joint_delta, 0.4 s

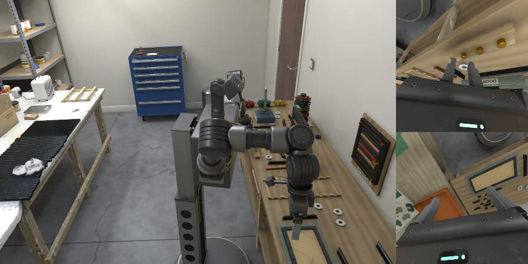R joints -5 140 7 97 -81 49 107, 378 -538 1279, 0 0 -100, 0 100 0, 110. L joints 8 105 -88 114 16 7 58, 222 560 840, 42 -27 -86, 55 84 0, 28. Torso joints 767. Base. Camera 267 -1260 2001, -21 84 -49, 97 22 -5

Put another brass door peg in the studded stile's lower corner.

R500500499500500500499500 L497470493474508497495500 B500500500
